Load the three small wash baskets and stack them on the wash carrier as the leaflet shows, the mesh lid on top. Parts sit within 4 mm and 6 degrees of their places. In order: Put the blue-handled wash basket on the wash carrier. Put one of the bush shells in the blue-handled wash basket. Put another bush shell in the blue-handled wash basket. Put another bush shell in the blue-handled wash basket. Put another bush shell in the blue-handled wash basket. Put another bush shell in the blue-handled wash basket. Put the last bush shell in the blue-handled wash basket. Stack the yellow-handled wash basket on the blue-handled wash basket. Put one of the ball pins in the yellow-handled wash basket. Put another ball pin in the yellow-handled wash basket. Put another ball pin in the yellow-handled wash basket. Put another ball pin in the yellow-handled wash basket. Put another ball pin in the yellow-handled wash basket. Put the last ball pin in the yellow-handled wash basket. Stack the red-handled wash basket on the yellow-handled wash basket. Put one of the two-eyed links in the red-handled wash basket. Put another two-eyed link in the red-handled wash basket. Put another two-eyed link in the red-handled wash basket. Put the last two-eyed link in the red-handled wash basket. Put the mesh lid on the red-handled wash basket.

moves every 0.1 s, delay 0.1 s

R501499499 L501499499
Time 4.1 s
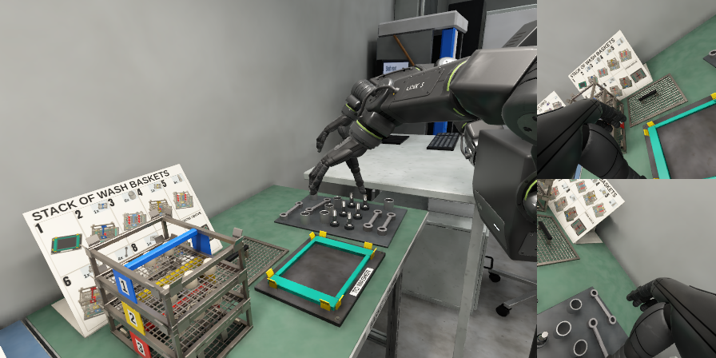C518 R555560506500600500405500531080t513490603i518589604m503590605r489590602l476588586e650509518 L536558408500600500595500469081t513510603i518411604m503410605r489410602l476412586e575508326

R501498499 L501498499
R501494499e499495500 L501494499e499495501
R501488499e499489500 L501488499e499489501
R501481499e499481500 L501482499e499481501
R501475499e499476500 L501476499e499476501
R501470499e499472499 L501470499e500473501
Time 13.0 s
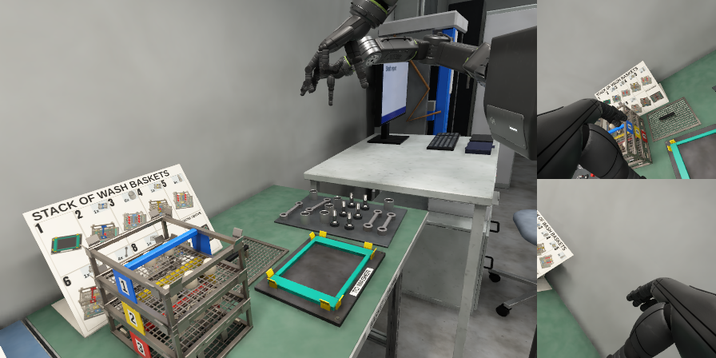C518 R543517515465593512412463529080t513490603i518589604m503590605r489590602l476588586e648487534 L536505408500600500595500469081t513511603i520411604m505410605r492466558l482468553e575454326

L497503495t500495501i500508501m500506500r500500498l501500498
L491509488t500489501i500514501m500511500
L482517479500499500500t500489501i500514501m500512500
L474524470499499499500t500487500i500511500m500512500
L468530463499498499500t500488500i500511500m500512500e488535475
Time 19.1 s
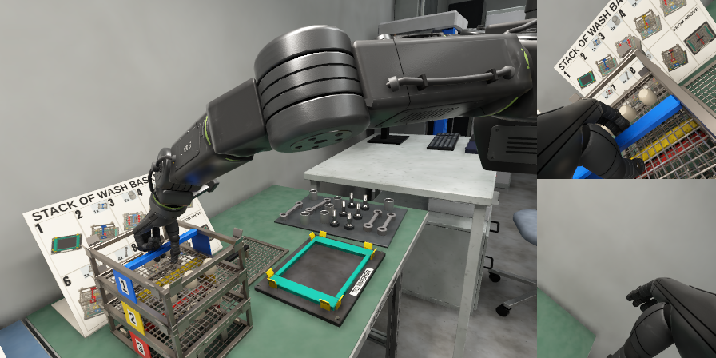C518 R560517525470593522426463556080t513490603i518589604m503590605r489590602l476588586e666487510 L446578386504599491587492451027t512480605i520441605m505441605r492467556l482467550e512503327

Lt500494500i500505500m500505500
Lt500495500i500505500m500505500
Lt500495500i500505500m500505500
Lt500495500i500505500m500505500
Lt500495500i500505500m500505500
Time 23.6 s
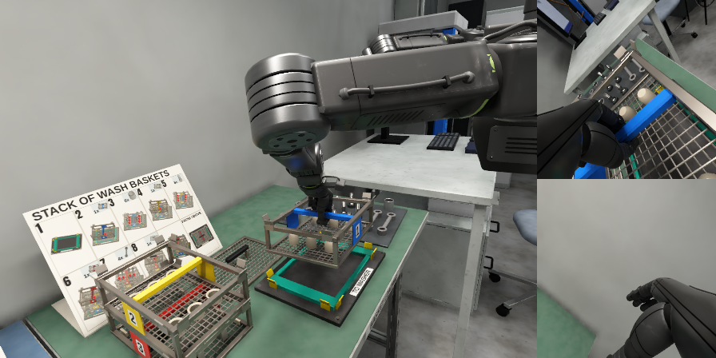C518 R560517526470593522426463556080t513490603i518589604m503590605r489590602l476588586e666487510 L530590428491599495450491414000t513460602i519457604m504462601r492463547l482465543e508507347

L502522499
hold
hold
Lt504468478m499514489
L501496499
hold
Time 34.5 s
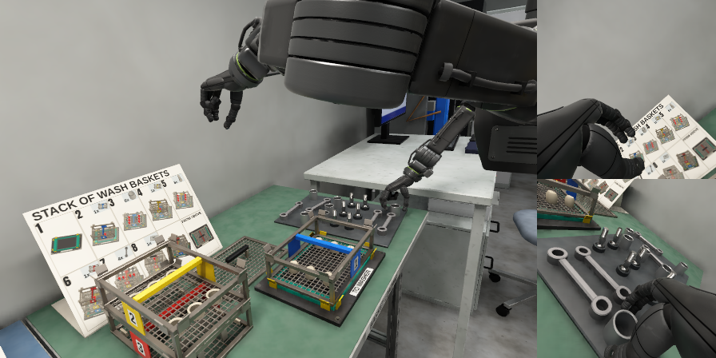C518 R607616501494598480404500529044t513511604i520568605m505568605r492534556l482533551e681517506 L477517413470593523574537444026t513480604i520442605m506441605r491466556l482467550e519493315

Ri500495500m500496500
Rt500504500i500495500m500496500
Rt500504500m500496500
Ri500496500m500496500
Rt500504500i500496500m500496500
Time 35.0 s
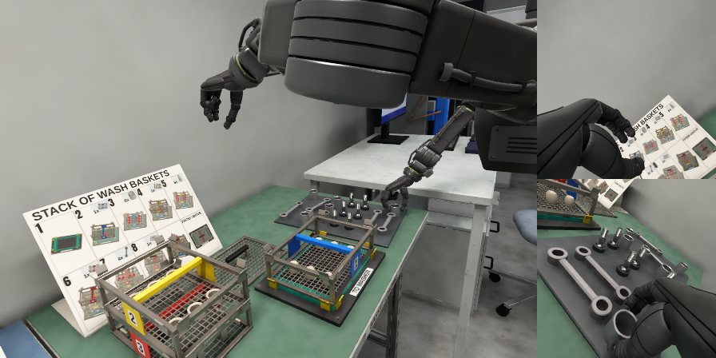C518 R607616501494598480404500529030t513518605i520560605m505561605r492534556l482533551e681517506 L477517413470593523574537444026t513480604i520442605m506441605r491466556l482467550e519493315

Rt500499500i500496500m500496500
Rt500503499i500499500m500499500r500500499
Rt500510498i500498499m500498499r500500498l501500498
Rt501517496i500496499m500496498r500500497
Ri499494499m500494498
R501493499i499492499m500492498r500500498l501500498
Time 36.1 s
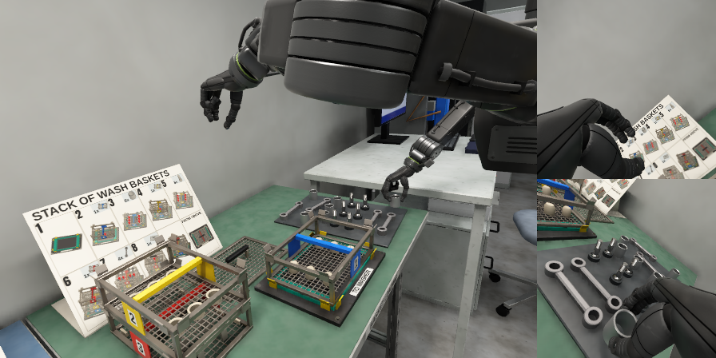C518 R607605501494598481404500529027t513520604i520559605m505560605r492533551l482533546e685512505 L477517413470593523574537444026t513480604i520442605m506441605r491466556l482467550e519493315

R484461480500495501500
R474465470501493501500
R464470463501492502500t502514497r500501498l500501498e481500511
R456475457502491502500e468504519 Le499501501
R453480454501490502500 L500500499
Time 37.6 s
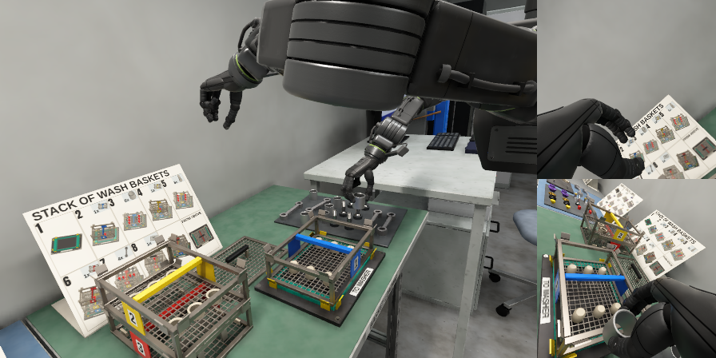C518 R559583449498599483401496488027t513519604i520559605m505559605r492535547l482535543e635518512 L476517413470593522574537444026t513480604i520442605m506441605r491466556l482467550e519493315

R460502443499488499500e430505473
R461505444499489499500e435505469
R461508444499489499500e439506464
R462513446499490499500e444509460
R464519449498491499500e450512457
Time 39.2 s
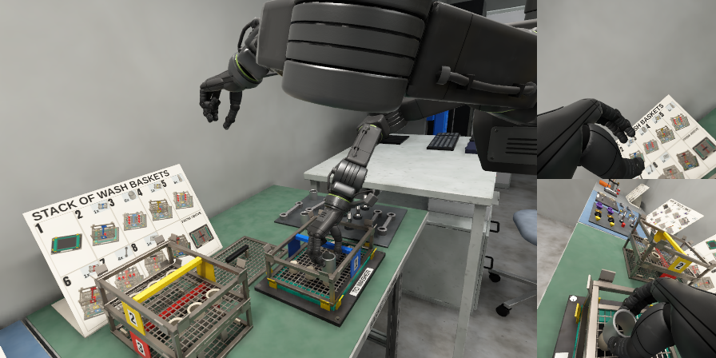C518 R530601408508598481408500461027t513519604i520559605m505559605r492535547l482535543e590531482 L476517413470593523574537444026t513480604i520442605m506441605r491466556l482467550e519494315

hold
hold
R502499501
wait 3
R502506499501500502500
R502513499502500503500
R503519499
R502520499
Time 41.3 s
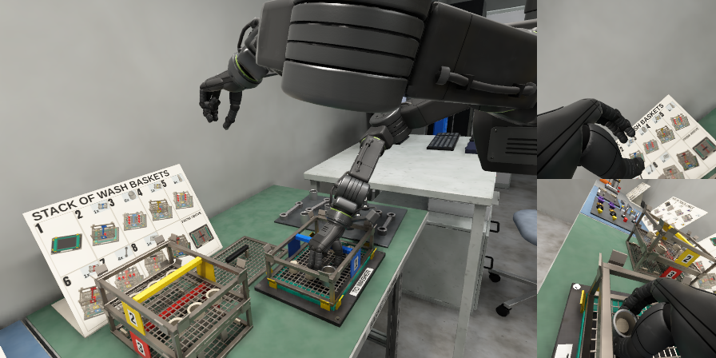C518 R530610408506598482408498461028t513519605i520559605m506560605r491536547l481535543e592538479 L476517413470593523574537444026t513480604i520442605m506441605r491466556l482467550e519493315

Rt500499500i500502500m500501500
Rt500498500m500502500
Rt500497500i500503500m500503500
Rt500495500i500505500m500505500r500500501l501499502
Ri500504500m500504500r500498505l500499502
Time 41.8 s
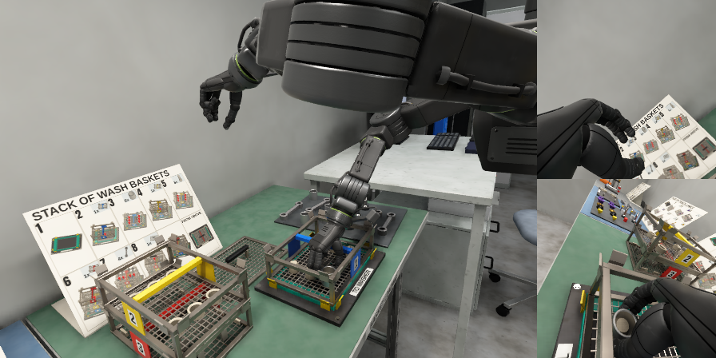C518 R530610408506598482408498461033t513517605i520562605m506563605r491536547l481535543e592538479 L476517413470593523574537444026t513480604i520442605m506441605r491466556l482467550e519493315

Rm500502500r500499504l500498504
Rl500499502
R501493500r500500502
R501482500l501500501e496486504
R502470501r500500502e495478508
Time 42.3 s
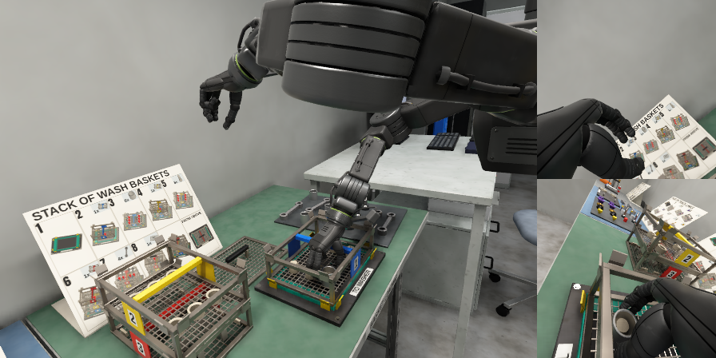C518 R530610407506598482408498461041t513513605i520566605m506566605r491534552l481533547e592537480 L476517413470593523574537444026t513480604i520442605m506441605r491466556l482467550e519493315

R502462502501499500500l500500501
R503461508r500500502l500500501
R504464517502498501500l500500501
R505469532503497501500l500500501
R507474546505495502500r500500501l500500501
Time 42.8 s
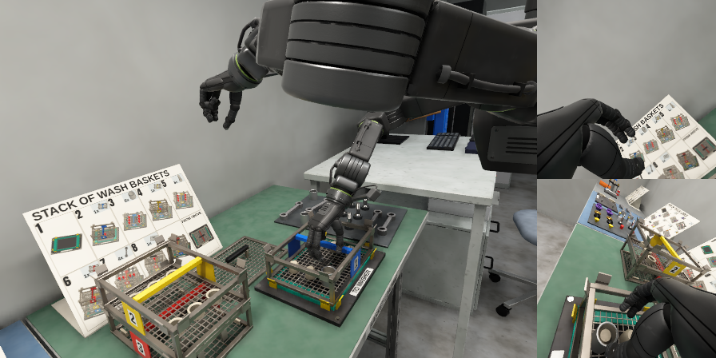C518 R530596410505598484408498460041t513513605i520566605m506566605r491534554l482533548e591528484 L476517413470593523574537444026t513480604i520442605m506441605r491466556l482467550e519493315

R508478558506494502500
R509483564507493503500l501500501e523459530
R509487567507493503500
R509492568508493503500
R510494569508493503500
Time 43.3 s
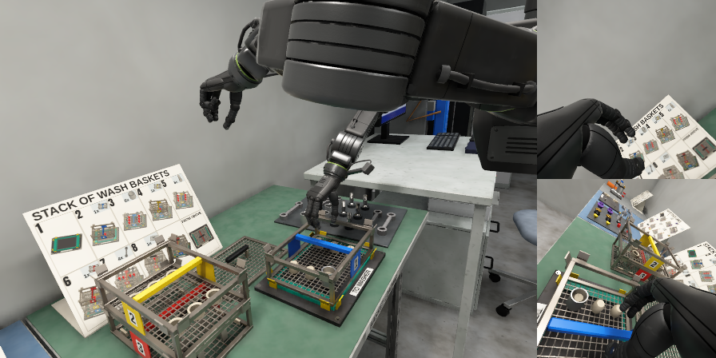C518 R533587436502600493412498452041t513513605i520566605m506566605r491534555l482533549e601510499 L476517413470593523574537444026t513480604i520442605m506441605r491466556l482467550e519493315

R511496569508493504500
R514498569508492504500e531486518
R516501569508492504500e534496518
R518504568508492504500
R519507567507492505500
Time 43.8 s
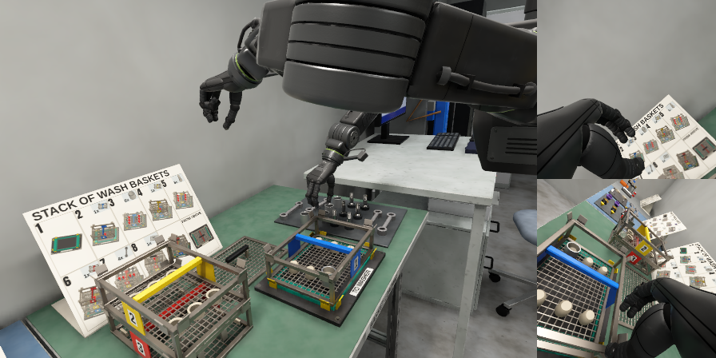C518 R537586465496600504418499442041t513513605i520566605m506566605r491534555l482533550e615504507 L476517413470593523574537444026t513480604i520442605m506441605r491466556l482467550e519493315

R519512565507493505500
R519518563507493504500
R517525555506494504500
R514531545505495503500
R510534532504496503500
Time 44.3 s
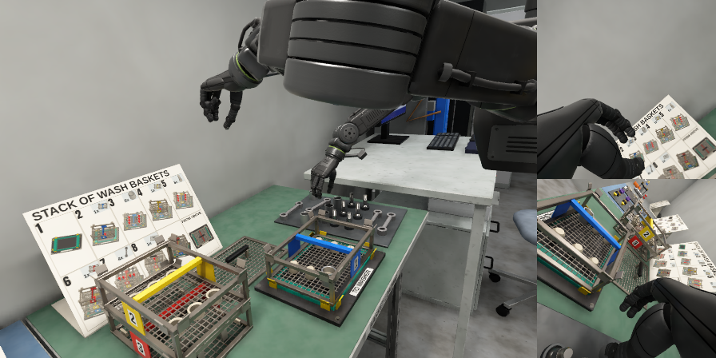C518 R543593491489599512424499435041t513513605i520566605m506566605r491534555l482533550e629515512 L476517413470593523574537444026t513480604i520442605m506441605r491466556l482467550e519493315

R506532519504497502500
R504525509503498502500
R502514503
hold
R501501499
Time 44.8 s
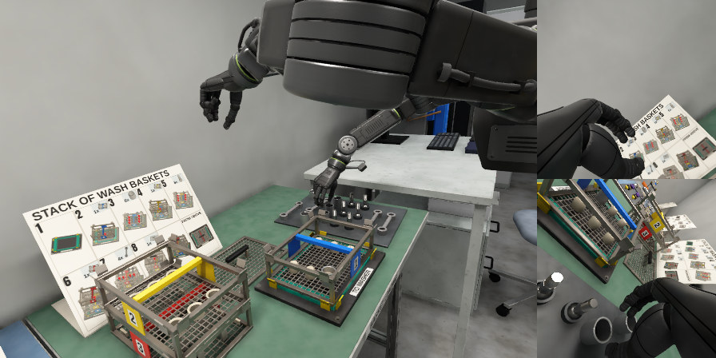C518 R545604498486598515427500432041t513513605i520566605m506566605r491534555l482533550e630523510 L476517413470593523574537444026t513480604i520442605m506441605r491466556l482467550e519493315

R501500499e497498500
hold
hold
hold
R500506499t500497500i500502500m500502500
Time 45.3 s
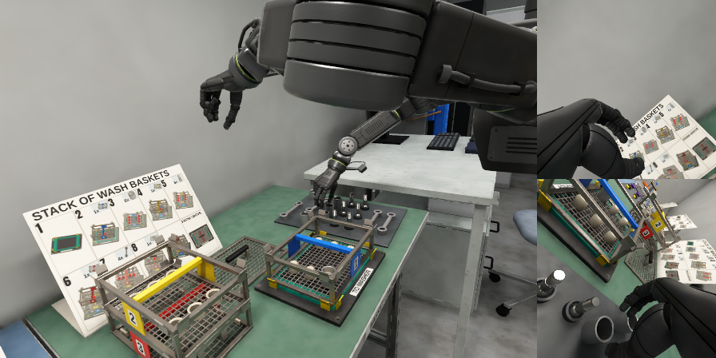C518 R545604498486598515427500432041t513513605i520566605m506566605r491534555l482533550e630522511 L476517413470593523574537444026t513480604i520442605m506441605r491466556l482467550e519493315

R500514498
R499521498
R499524499
R500523499
R501520499
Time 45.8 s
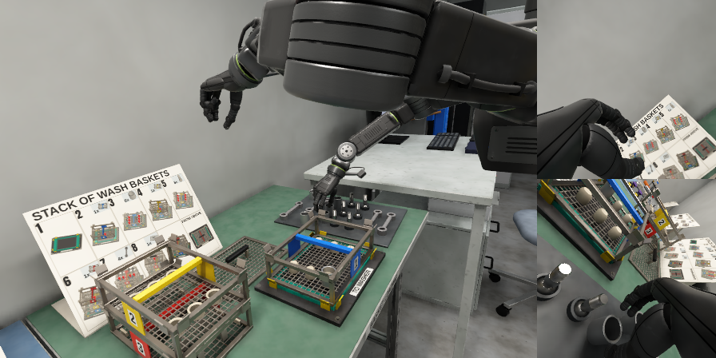C518 R544611498486598515427500432045t513510605i520568605m506568605r491534555l482533550e628529508 L476517413470593523574537444026t513480604i520442605m506441605r491466556l482467550e519493315

R502512499
hold
hold
hold
hold
hold
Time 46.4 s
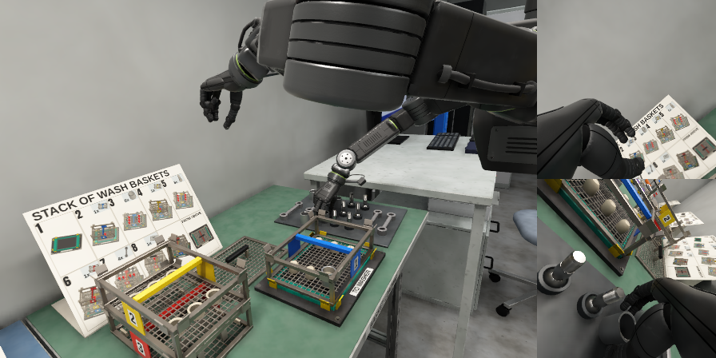C518 R544616498486598515427500432045t513510605i520568605m506568605r491534555l482533550e627531507 L476517413470593523574537444026t513480604i520442605m506441605r491466556l482467550e519493315

R500499499
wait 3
Rt500503500i500497500m500497500
Rt500505500i500495500m500495500
Rt500505500i500495500m500495500
Rt500505500i500494500m500495500
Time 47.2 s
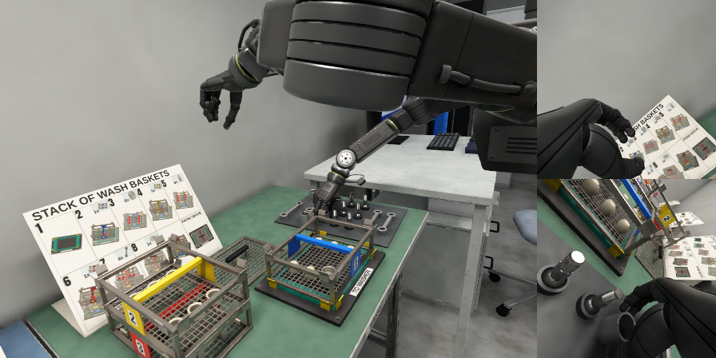C518 R544616498486598515427500432037t513514605i520564605m506564605r491534555l482533550e627531507 L476517413470593523574537444026t513480604i520442605m506441605r491466556l482467550e519493315

Rt500504500i500494500m500495500
Rt500504500i500494500m500495500
Rt500504500i500494500m500495500
Rt499500500i499499500m500494500
Rt500504499i499497499m500498499
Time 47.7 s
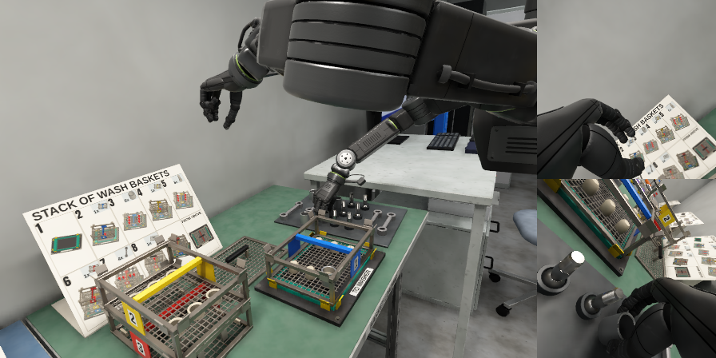C518 R544615498486598515427500432029t513517605i521558606m506558606r491534555l482533550e627531507 L476517413470593523574537444026t513480604i520442605m506441605r491466556l482467550e519493315

Rt501511498i499495499m500497499r500500499l500500499
Rt501517496i499493498m499495497r500500498l500500498
Rt501517496i499493498m499494497
R501497499t501517496i499491498m499492497r500500498l501500498
R501488499500499500500r500500498l501501498
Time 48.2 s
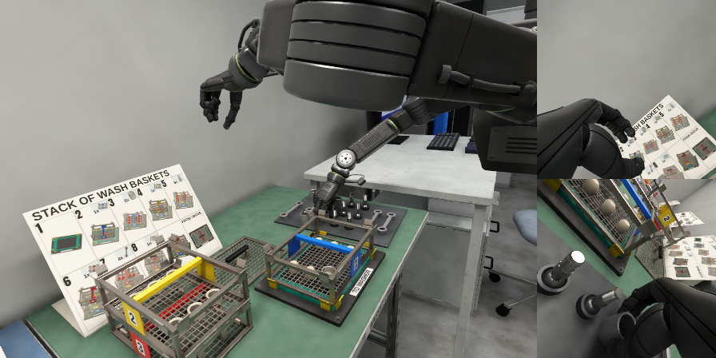C518 R544615498486598515427500432027t513518604i520557605m505558605r491534553l482533548e627531507 L476517413470593523574537444026t513480604i520442605m506441605r491466556l482467550e519493315

R501475498500499501500m500492498r500500498e502482507
R501460495501498502500r500500498l500500498
R501449490501498502500
R500443482502497502500r500500498l500500498
R501444474502497502500e504456508
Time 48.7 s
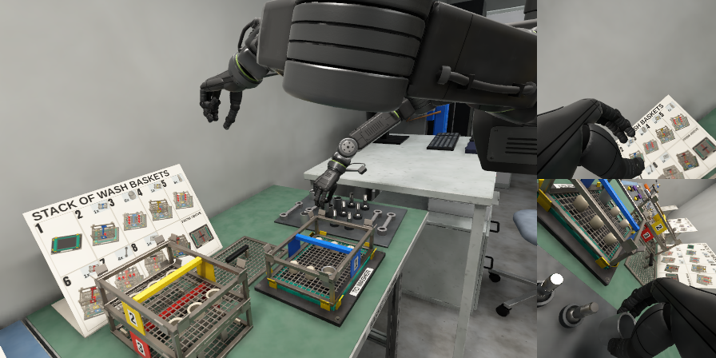C518 R544600495483597516428499430026t513518604i520557606m505558605r491534550l482534545e630519511 L476517413470593523574537444026t513480604i520442605m506441605r491466556l482467550e519494315

R501451464502496502500
R502460456501496501500r500501498l500501499
R504471446500496500500
R505480440500496500500
R507490434500496500500
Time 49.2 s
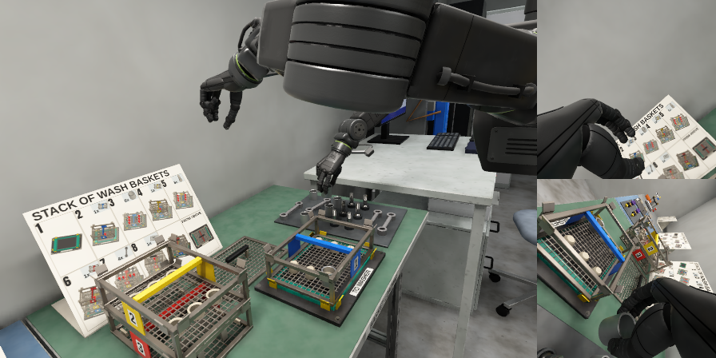C518 R544584477480596517432500426026t513518604i520557606m505558605r492535548l482535543e627504512 L476517413470593523574537444026t513480604i520442605m506441605r491466556l482467550e519494315

R509498433500496500500r500501499l500500499
R510505432499496499500
R510510434498496498500
R510516437497496498500
R510522441497496498500
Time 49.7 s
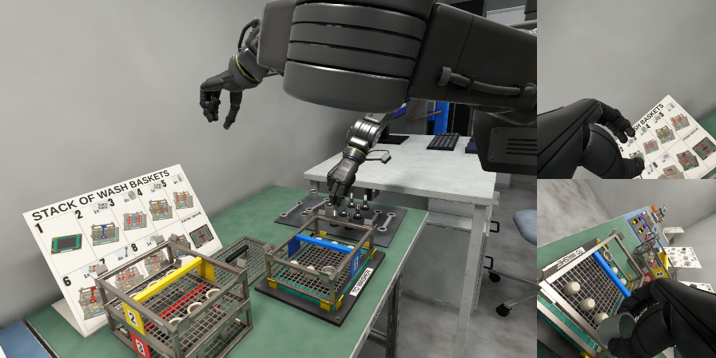C518 R548586449481597516437500423026t513518604i520557606m505558605r492536547l482535542e619512509 L476517413470593523574537444026t513480604i520442605m506441605r491466556l482467550e519494315

R508528451
R506531463498497499500
R505531477499498499500
R504528488
R503519496
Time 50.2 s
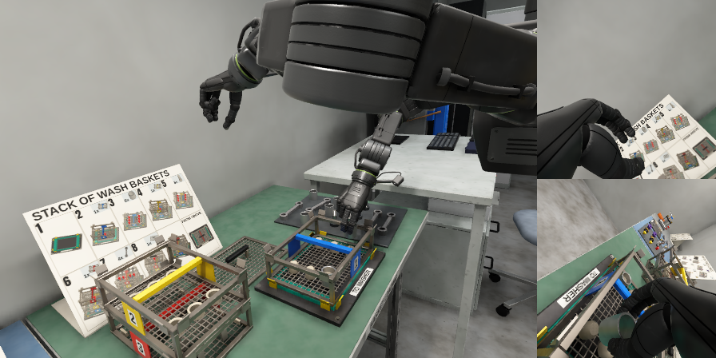C518 R551598435483598513440500420026t513518604i520557606m505558605r492536547l482535542e613526503 L476517413470593523574537444026t513480604i520442605m506441605r491466556l482467550e519494315

hold
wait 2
R501499500
hold
R501502499499500499500
R500507499499500496500
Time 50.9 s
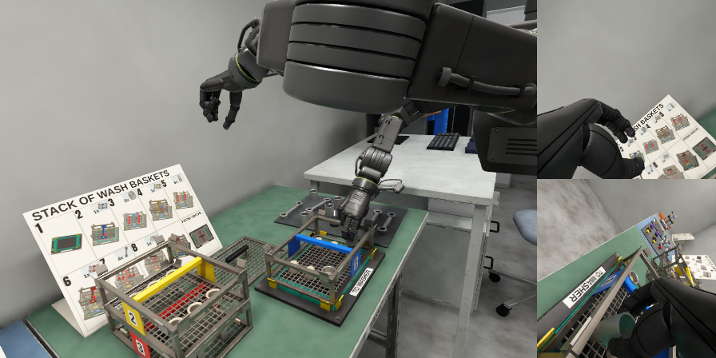C518 R551601434483598513440500420026t513518604i520557606m505558605r492536547l482535542e613528502 L476517413470593523574537444026t513480604i520442605m506441605r491466556l482467550e519494315

R500514499499500495500
R500518500
R501520500
R501517500
R502513500
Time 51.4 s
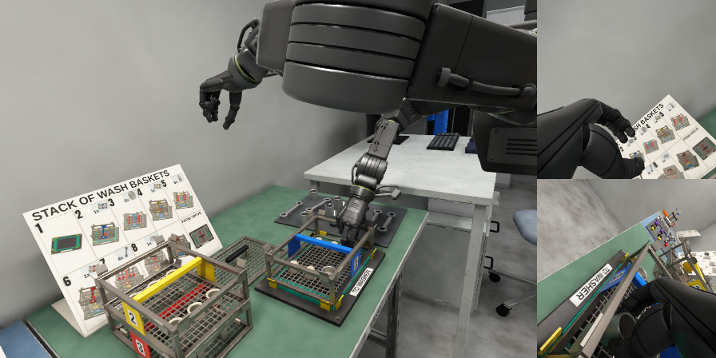C518 R550607434488599512440502420026t513518604i520557606m505558605r492536547l482535542e610530500 L476517413470593523574537444026t513480604i520442605m506441605r491466556l482467550e519494315

hold
hold
hold
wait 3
R502500501
hold
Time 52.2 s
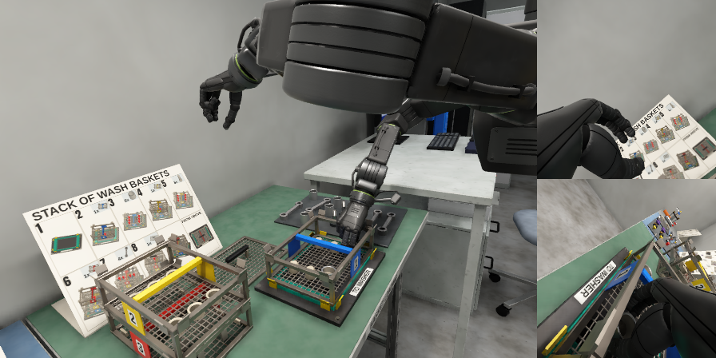C518 R550610434488599512440502420026t513518604i520557606m505558605r492536547l482535542e611532500 L476517413470593523574537444026t513480604i520442605m506441605r491466556l482467550e519494315

hold
Rt500508499i499495499m500496499
Rt500499500i500499500m500499500
Ri500501500m500501500
Rt500499500i500502500m500502500
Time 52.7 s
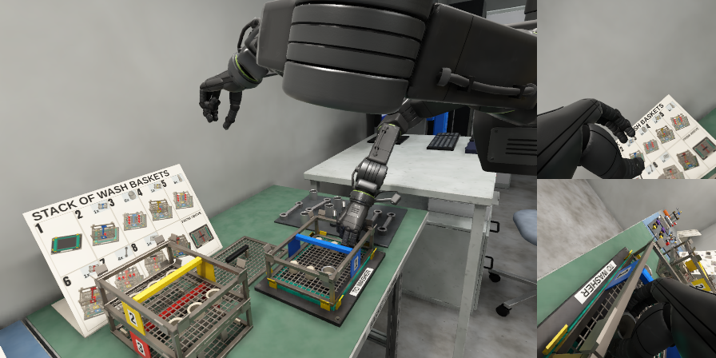C518 R550610434488599512440502420028t513517605i520557606m505558606r492536547l482535542e611532500 L476517413470593523574537444026t513480604i520442605m506441605r491466556l482467550e519494315

Rt500498500i500502500m500502500
Rt500497500i500503500m500503500
Rt500495500i500508500m500506500r500500501l500499503
Rt500497500r500498505
Ri500504500r500499504l501499505
Rl501499503
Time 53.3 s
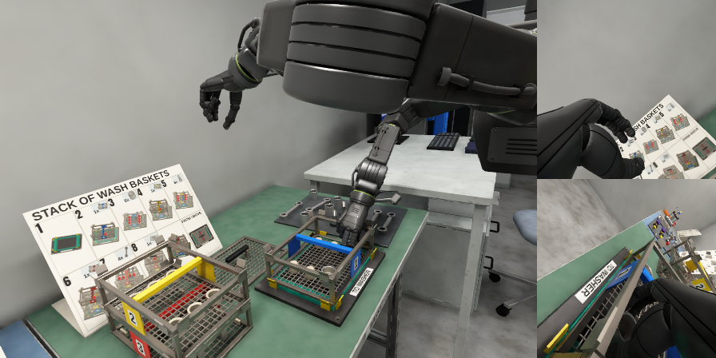C518 R551610434488599512440502420041t512512605i520566606m505565606r492535550l481534545e611532500 L476517413470593523574537444026t513480604i520442605m506441605r491466556l482467550e519494315

Rr500498503l500500501
Rr500498503l500500501
R502493500r500499503l500500501
R502481500
R502469502l500500501e498476507
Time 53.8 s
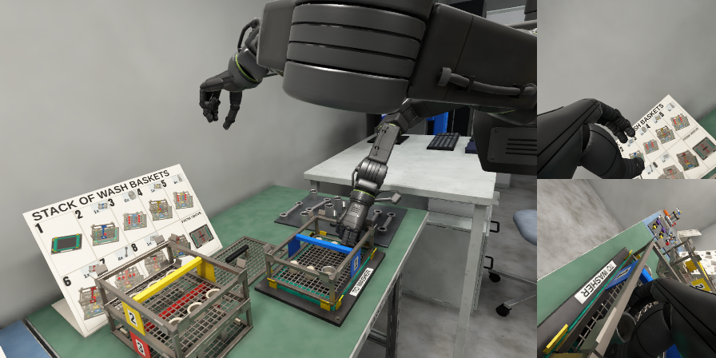C518 R551608434488599512440502420041t512512605i520566606m505566606r492533555l482533548e611531500 L476517413470593523574537444026t513480604i520442605m506441605r491466556l482467550e519494315

R501460506500499501500r500501501l500500501
R501458513501498501500l500500501
R501461524501498502500
R501469537501497502500l501500501
R500478551501496502500
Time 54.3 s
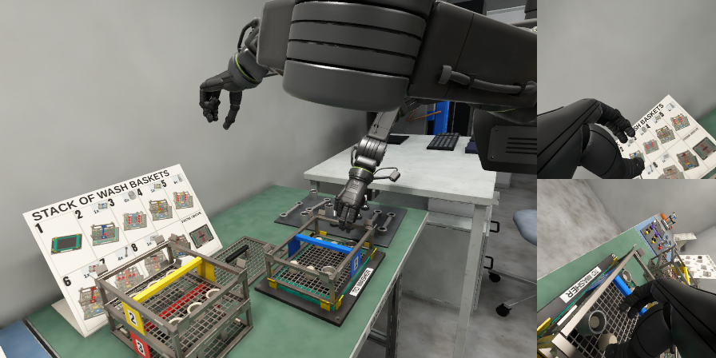C518 R550594439486598513441502419041t512512605i520566606m505566606r492534556l482533549e612520504 L476517413470593523574537444026t513480604i520442605m506441605r491466556l482467550e519493315

R499486561501496502500e519459512
R498493568502496502500e526476512
R500500571502496502500e534500512
R502505571501496502500
R505508571500495501500
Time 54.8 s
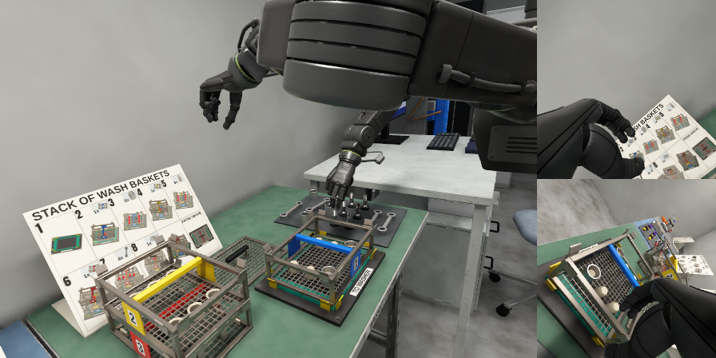C518 R549590465482597514446502416041t512512605i520566606m505566606r492534556l482533550e622507510 L476517413470593523574537444026t513480604i520442605m506441605r491466556l482467550e519493315

R506511570500495501500
R507513569499495501500
R507515568499496500500
R507518566499496500500e502522496
R507520562500497499500e491520495
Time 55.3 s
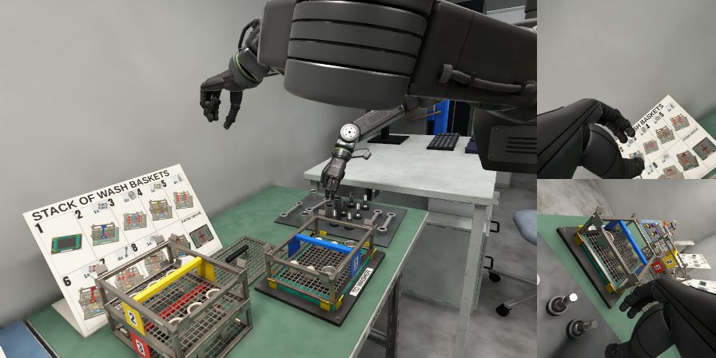C518 R551596498481598510452500412041t512512605i520566606m505566606r492534556l482533550e635520512 L476517413470593523574537444026t513480604i520442605m506441605r491466556l482467550e519493315

R505522550500497500500e487519493
R504523535
R502519520500499500500
hold
R501504502
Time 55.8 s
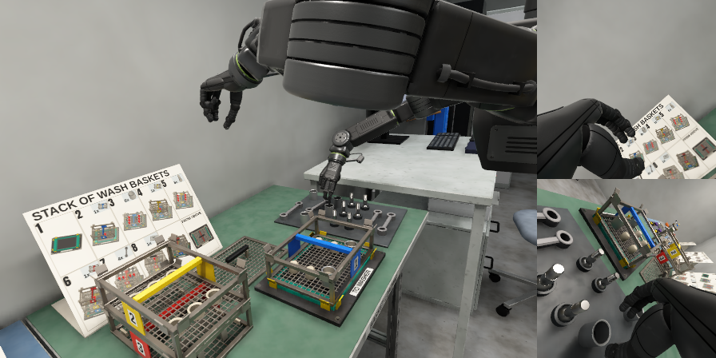C518 R552604512481598508454499411041t512512605i520566606m505566606r492534556l482533550e631526510 L476517413470593523574537444026t513480604i520442605m506441605r491466556l482467550e519493315

hold
hold
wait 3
R500499499
hold
hold
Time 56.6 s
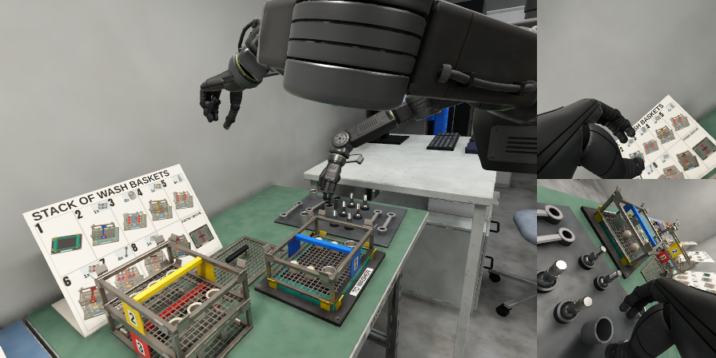C518 R551604512481598509454499411041t512512605i520566606m505566606r492534556l482533550e630527509 L476517413470593523574537444026t513480604i520442605m506441605r491466556l482467550e519493315

hold
R501507499t500498500i499502500m500502500
R501515499501499500500
R501522499
R501524499
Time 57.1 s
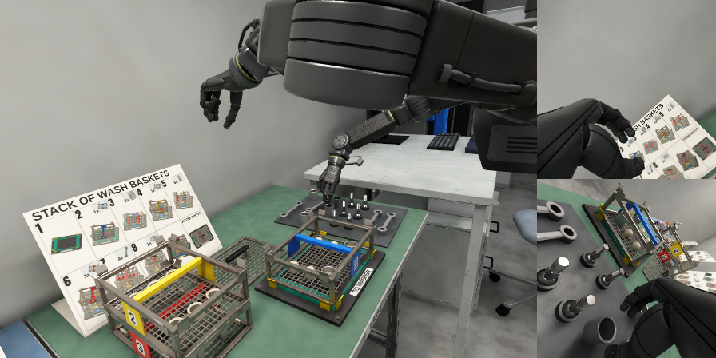C518 R551608512481598509455500411044t512511605i520568606m505568606r492534556l482533550e629530508 L476517413470593523574537444026t513480604i520442605m506441605r491466556l482467550e519493315

R501523499
R502520499
R501512499
hold
R501501499
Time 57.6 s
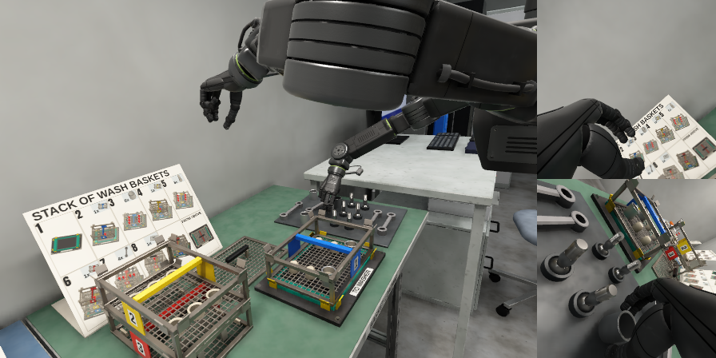C518 R551615512481598509455500411045t512510605i519568606m505568606r492534556l482533550e626534506 L476517413470593523574537444026t513480604i520442605m506441605r491466556l482467550e519493315

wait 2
Rt500505500i500495500m500494500
hold
Rt500505500i500494500m500494500
Rt500505500i500493500m500494500
Rt500504500i500493500m500494500
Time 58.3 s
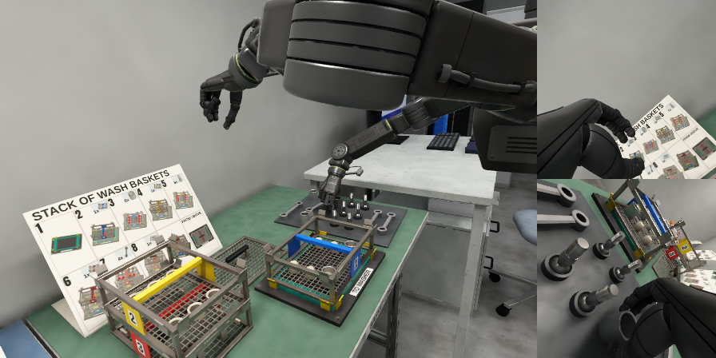C518 R551616512481598510455500411034t512515605i519562606m505562606r492534556l482533550e626535505 L476517413470593523574537444026t513480604i520442605m506441605r491466556l482467550e519493315

Rt500504500i500492500m500494500
Rt500501499i500497499m500499499
Rt501507498i500496498m500497498r500500499
Rt501514497i499494498m500495498r500500497l500500498
Rt502518497i499492498m500493498
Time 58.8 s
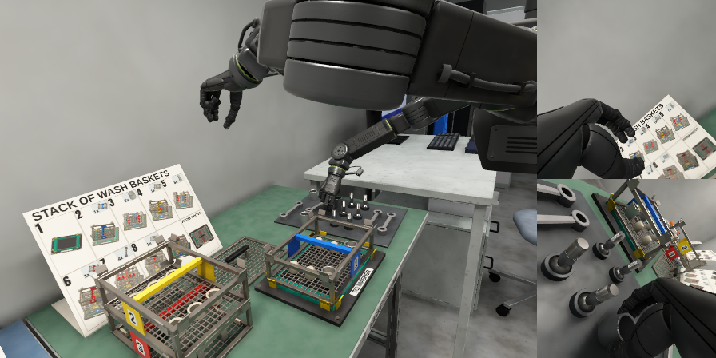C518 R551616512481598510455500411028t512516604i520557605m505557605r492534555l482533550e626535505 L476517413470593523574537444026t513480604i520442605m506441605r491466556l482467550e519493315

R501492499t501516497
R500480498500499500500i499491498r500500498l500500498e504486506
R499465493500498500500r500500498e507477511
R497452486500497500500r500500498l501500498e511470513
R494447475500496500500e510468512
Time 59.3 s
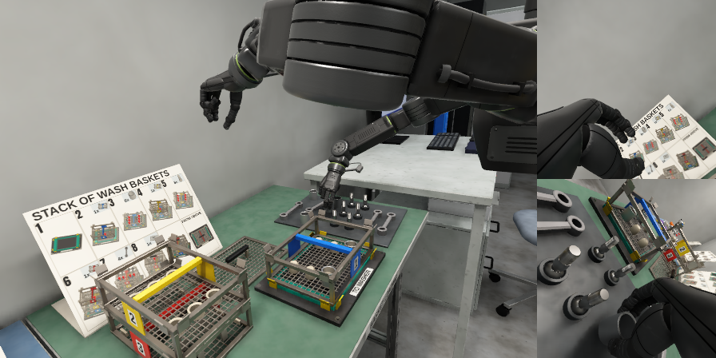C518 R551609511481598510456500410027t512518604i520558606m505557605r492534552l482533547e629528509 L476517413470593523574537444026t513480604i520442605m506441605r491466556l482467550e519493315

R490447464500496500500r500500498l500501498e504468510
R486453453500495500500
R483460444500494500500
R482468438499494500500r500501498l500500498
R480475434499493501500e477485496
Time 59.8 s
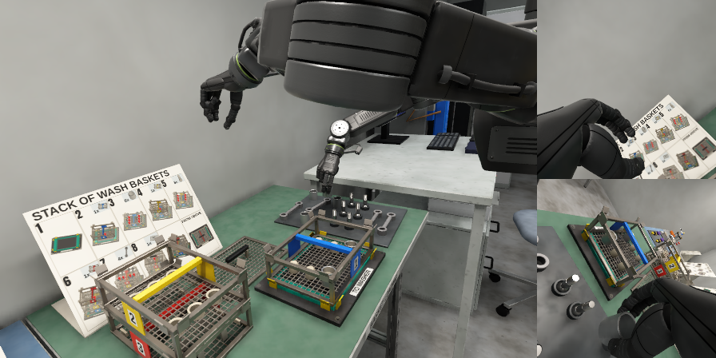C518 R547591497480598510461501408027t512518604i520558606m505557605r492534549l482534544e630518511 L476517413470593523574537444026t513480604i520442605m506441605r491466556l482467550e519494315

R480482432499493501500
R479487431500493501500
R479492431500493500500t502515497r499501499l500501500e459493485
R478494431499493500500e458495482
R479497431499493500500e456498478
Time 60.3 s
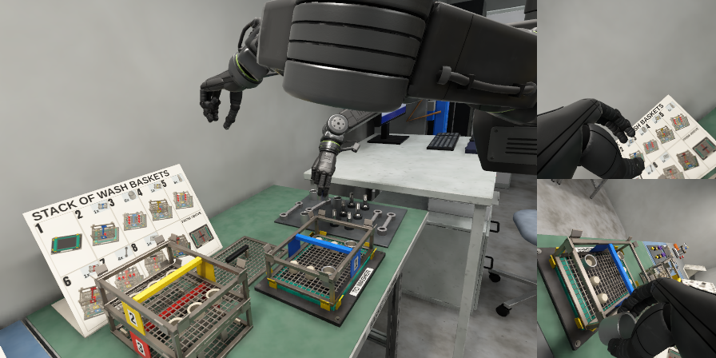C518 R537583466479598507472501404027t512518604i520558606m505557605r492535547l482535543e614512507 L476517413470593523574537444026t513480604i520442605m506441605r491466556l482467550e519493315

R478499431499494500500e455500474
R478502431499494500500e453501469
R478506432499494500500
R479511434500494500500
R480517436500495501500
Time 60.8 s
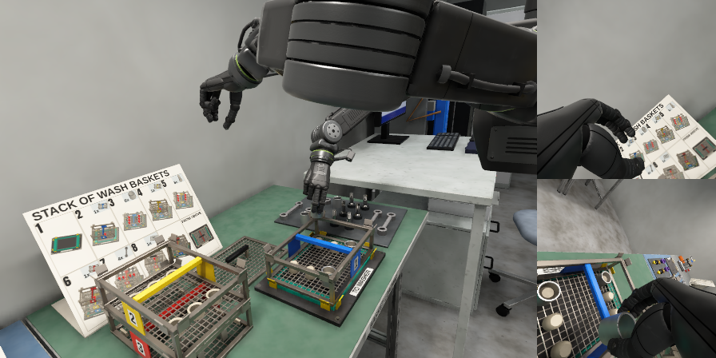C518 R528584437480598505480501402027t513518605i520558606m505557605r491536547l482535543e595513493 L476517413470593523574537444026t513480604i520442605m506441605r491466556l482467550e519493315

R482524443500495501500
R486531453499496501500e475527462
R491534467499497501500e482528468
R495533481499498501500e490526476
R498526491
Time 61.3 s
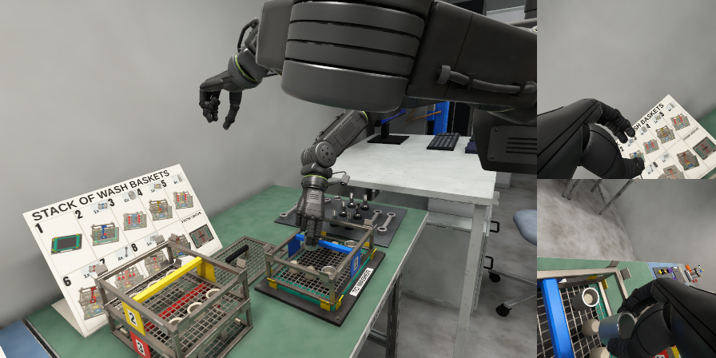C518 R521595416480598503487500401027t513518605i520558606m505557605r491536547l482535543e585523478 L476517413470593523574537444026t513480604i520442605m506441605r491466556l482467550e519493315

hold
R502506500
R502501500
hold
hold
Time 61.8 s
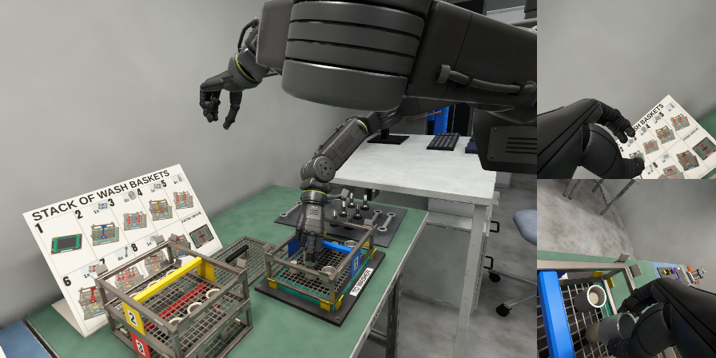C518 R521601414479598502488500401027t513518605i520558606m505557605r491536547l482535543e585526476 L476517413470593523574537444026t513480604i520442605m506441605r491466556l482467550e519493315

R500505500501500497500
R499511500502500495500e496513487
R499517500502500495500e499521485
R500520500e502525487
R501520500e504525489
